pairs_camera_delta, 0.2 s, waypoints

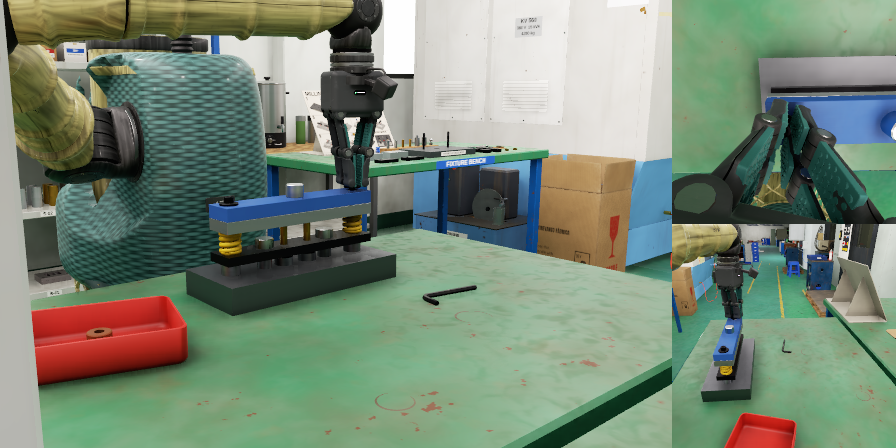R 24 -74 1010, 1 98 19, -93 8 -36, 7. Base. Camera 1125, 0 -98 -19

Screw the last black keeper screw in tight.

position x=+0 y=-1 z=+0 rotation rx=+0.0 ry=+25.7 rz=+5.1 grip=-7 | base forward=+0 left=+0 turn_left=+0.0
